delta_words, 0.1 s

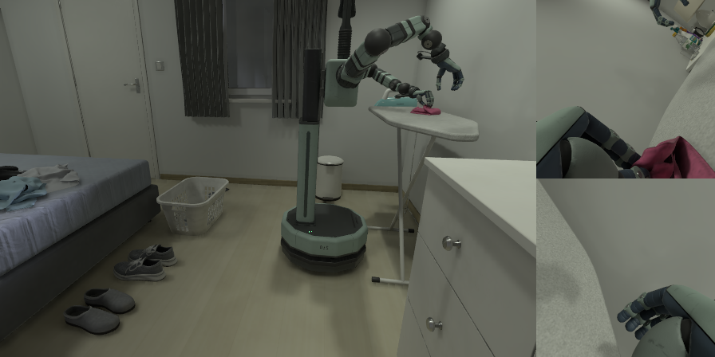R 728 37 1274, 0 100 0, 100 0 -2, 44, tips 13 11 105, 18 68 105, 3 68 105, -11 68 102. L 863 137 1653, 24 78 -57, -32 62 72, 0, tips 12 -27 104, 15 -39 104, 5 -38 106, -11 -38 103. Base. Camera 1066, 0 32 95, 100 0 0

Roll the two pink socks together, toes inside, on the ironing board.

R right 0t500500500i499500500m500500500r500500500 L left 3 down 9 away 7 tipnear 2 tipright 1t502484494i502508496m500505497r500500500 B500500500
